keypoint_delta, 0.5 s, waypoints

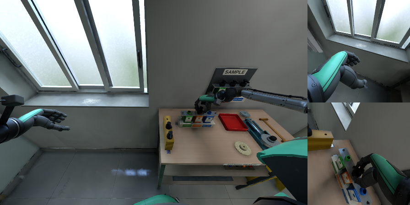R 303 459 462, 0 100 0, -59 0 81, 24, tips 15 28 124, 24 66 125, 6 67 125, -10 42 56, -22 42 51. L -370 346 271, 42 82 38, 66 1 -75, 64, tips 15 -7 124, 21 -86 125, 4 -86 126, -12 -87 121, -28 -89 109. Base. Camera 600, 1 65 76, 100 -1 0

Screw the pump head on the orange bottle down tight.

R500506500491500512509500488t502519494i498490497m500491497r500500500l500500500 L500500500502500497497500504t500500500i500500500m500500500r500501500l500500500 B500500500
